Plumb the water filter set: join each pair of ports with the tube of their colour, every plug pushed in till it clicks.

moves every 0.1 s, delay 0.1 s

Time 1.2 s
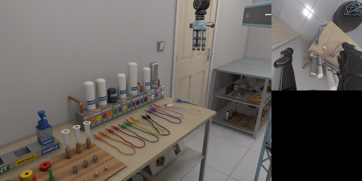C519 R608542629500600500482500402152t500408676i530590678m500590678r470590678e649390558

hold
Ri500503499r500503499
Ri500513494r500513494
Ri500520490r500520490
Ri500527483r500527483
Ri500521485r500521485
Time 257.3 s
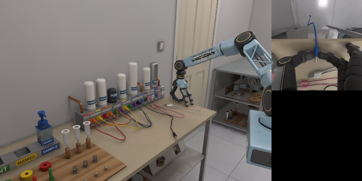C519 R582648629497599489569494428008t500482658i530600673m500513660r470595676e665532568

hold
hold
hold
hold
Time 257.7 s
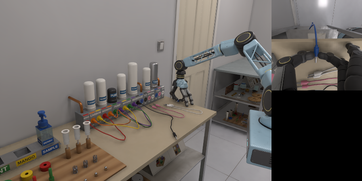C519 R582648629497599489569494428008t500482658i530600673m500513660r470595676e665532568

hold
hold
hold
hold
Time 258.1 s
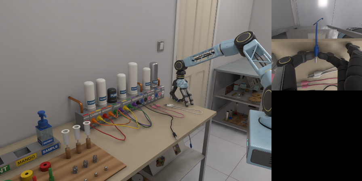C519 R582648629497599489569494428008t500482658i530600673m500513660r470595676e665532568

hold
hold
hold
hold
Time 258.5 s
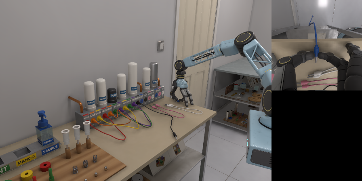C519 R582648629497599489569494428008t500482658i530600673m500513660r470595676e665532568

hold
hold
hold
hold
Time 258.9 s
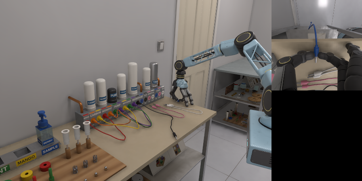C519 R582648629497599489569494428008t500482658i530600673m500513660r470595676e665532568

hold
hold
hold
hold
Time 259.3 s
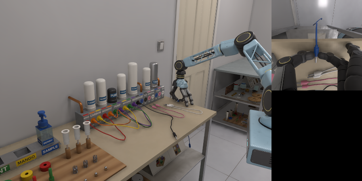C519 R582648629497599489569494428008t500482658i530600673m500513660r470595676e665532568

hold
hold
hold
hold
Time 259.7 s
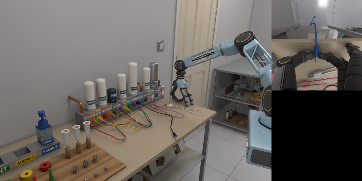C519 R582648629497599489569494428008t500482658i530600673m500513660r470595676e665532568

hold
hold
hold
hold
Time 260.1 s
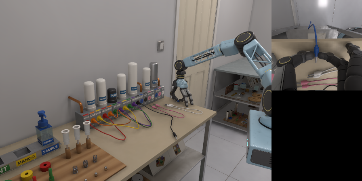C519 R582648629497599489569494428008t500482658i530600673m500513660r470595676e665532568

hold
hold
hold
hold
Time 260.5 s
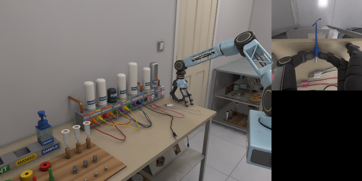C519 R582648629497599489569494428008t500482658i530600673m500513660r470595676e665532568

hold
hold
hold
Rt500507497i500494503m500488493
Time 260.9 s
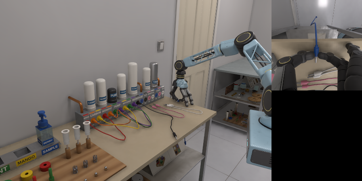C519 R582648629497599489569494428008t500482658i530600673m500513660r470595676e665532568

hold
hold
hold
hold
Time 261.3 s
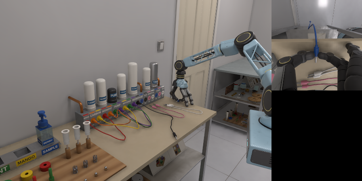C519 R582648629497599489569494428008t500482658i530600673m500513660r470595676e665532568

hold
hold
R495497493t500508495i500495503m500486491
R490491485500499500500t500511494m500482488
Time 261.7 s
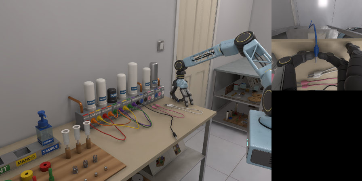C519 R582648629497599489569494428008t500482658i530600673m500513660r470595676e665532568

R485487474m500481488
R484486466499499500500t500512493i500498501m500480487
R486487461499498501500e503482492
R488491458499497501500e505483492
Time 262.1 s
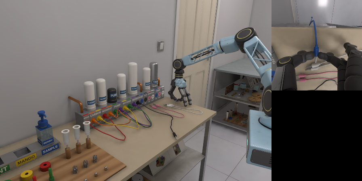C519 R577643619497599488570493429007t500482658i530595676m500513660r470595676e663525566

R490494457499497501500m500480488e504484492
R491494457499496500500
R494496457498496500500
R496497456498496501500
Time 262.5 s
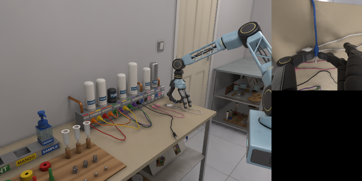C519 R572640601497599488573494432007t500482658i530595676m500513660r470595676e665518562

R499499456499496501500
R501500456499495501500
R502501456499495501500
R502501457499495501500e506490492
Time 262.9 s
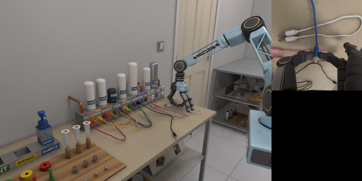C519 R571640582497599486577494437007t500482658i530595676m500513660r470595676e666510557

R502501456499495501500
R502501456498495501500
R502501456498496501500
R502501456499496501500
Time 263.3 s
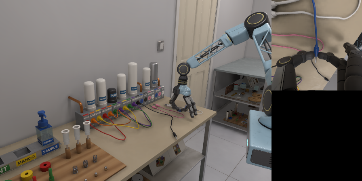C519 R572640564496599486582495443007t500482659i530595676m500513660r470595676e668505554

R501503456499495501500
R501505456499495500500
R500510460499496500500
R500514464499497500500
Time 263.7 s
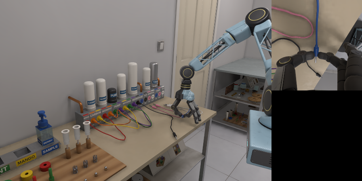C519 R573642545496599485585495448007t500482659i530595676m500513660r470595676e665500550

R500516474499498500500
R499515484499498500500e491507507
R499509493e496506506
R500503497e499503503
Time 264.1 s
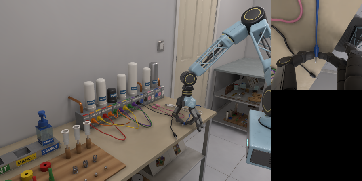C519 R573648534497599484587495451007t500482658i530595676m500513660r470595676e660500551

Re500501501
hold
hold
hold
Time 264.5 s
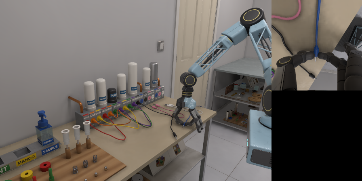C519 R573648533497599484587495452007t500482658i530595676m500513660r470595676e659501551

R495494497500502500500
R490487494500504499500
R482482489500505499500
R476482485499505499500
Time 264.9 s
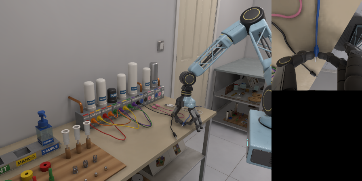C519 R571646532497599484586494449007t500482659i530595676m500513660r470595676e658499550

R471485482499505499500
R468489481500505500500
R467492480500505500500
R468494480500505500500
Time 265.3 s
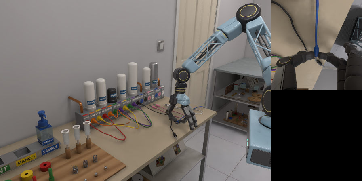C519 R560640525497599484582493443007t500482659i530595676m500513660r470595676e649495547

R469496479500505501500
R469498476
R470500474499502501500e472504497
R471502474499503501500e472504497
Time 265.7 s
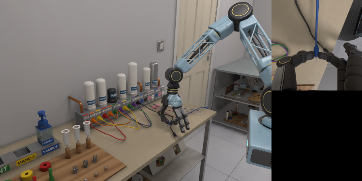C519 R546638516496599484578493438007t500482659i530595676m500513660r470595676e636494545

R471502474500503502500e471503495
R470502472500502502500e468502492
R471504473500502501500t500510496m500488494e467503491
R472506475500502501500
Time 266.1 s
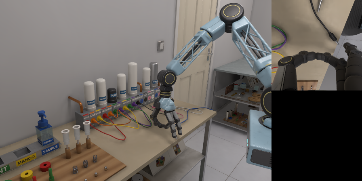C519 R534639504494598484576494435000t500486656i530595676m500504656r470595676e623496542

R480508482t500500502i500530481m500502504r500530480
R491506492t500503501
R499501499t500501500r500522484
Rt500506497i500503497m500492496r500503497
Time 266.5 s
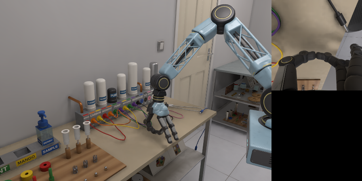C519 R525642497493598484574494434000t500486658i530617663m500506659r470617663e612498540

Rt500505497i500492506m500492496r500492506
Rt500502499i500492506m500498499r500492506
Ri500492506r500494505
Ri500493505r500495504
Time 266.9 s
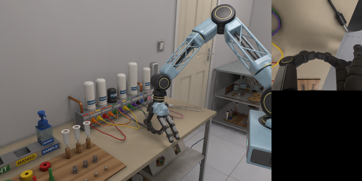C519 R526641497493598484574495433000t500487658i530617663m500506659r470617663e612498540

Rt500501499i500494504m500498499r500496503
Ri500497502r500495503
Rr500497502
Rr500499501
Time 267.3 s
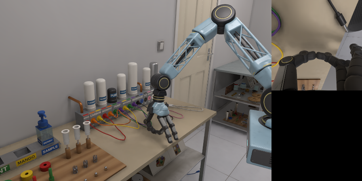C519 R526641497493598484575495434000t500487658i530610668m500507660r470611667e612498540

hold
Ri500501500
hold
R504494503500502500500t500500498i500501499m500500499r500501499
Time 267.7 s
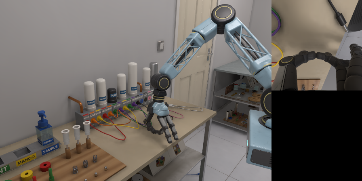C519 R526641497493598484575495434000t500487658i530611668m500507660r470610668e612498540

R514482510501507499500t500495499i500505496m500507500r500506496
R526472518502511499500t500489501i500512491m500515501r500512491
R537468526502514498500t500488500i500513490m500516501r500512491
R544473532501514498500r500508493
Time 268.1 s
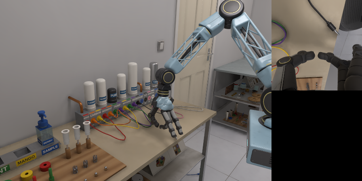C519 R533633502492599487566495425013t500480658i530620661m500516660r470619662e620491537

R550484536501513499500
R555494539501512499500i500502498
R556499540501511498500t500500501m500499500
R556500540502511498500m500499500
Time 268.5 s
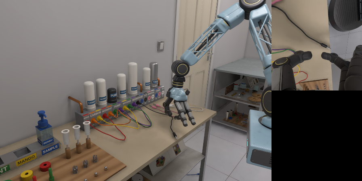C519 R555627518491599490551496414027t500474657i530623659m500524660r470624657e642480530

R555499539502510498500
R556499539502511498500
R557499541501511498500e541494488
R557500541501511498500e539497489
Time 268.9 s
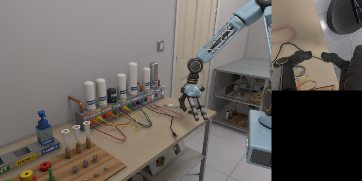C519 R578627535491599494536497407025t500474658i530623659m500523660r470624657e660475524

R558499542502511498500e536497487
R558499541502512498500
R558499541502512498500
R558500542501511498500
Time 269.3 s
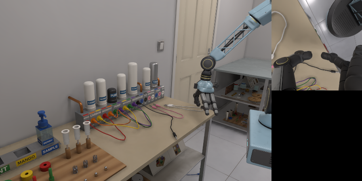C519 R603626552492600496520498402025t500474658i530623659m500523660r470624657e677474519

R558499542501511497500
R559499542502512497500
R558500541502512497500e513500492
R557501541501511498500e509501496
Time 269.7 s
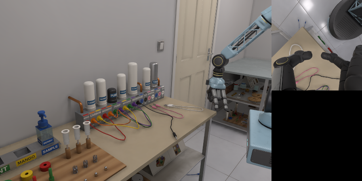C519 R628626570494600499503499400025t500474658i530623659m500523660r470624657e690475515

R556504542501511498500e503502502
R557508542501512497500e504506508
R556512541501512497500
R555515541501512497500
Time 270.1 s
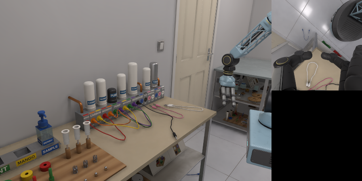C519 R652629587497600500486499401025t500474658i530623659m500523660r470624657e694477516

R552515539500511498500
R547514535500510498500
R537511527501508498500
R526508519501506498500
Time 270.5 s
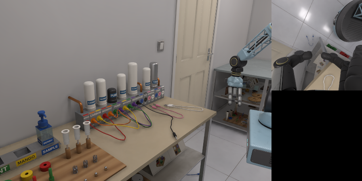C519 R673635603498600499471499404025t500474658i530623659m500523660r470624657e702486523

R513504510
hold
hold
hold
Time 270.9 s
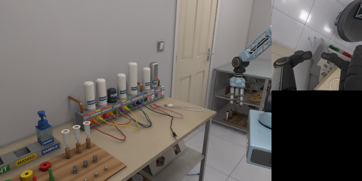C519 R678636607499600500468500405025t500474658i530623659m500523660r470624657e704489525

R495500509500513500500
R490499518500526501500
R485499526500536501500
R485499529501542502500
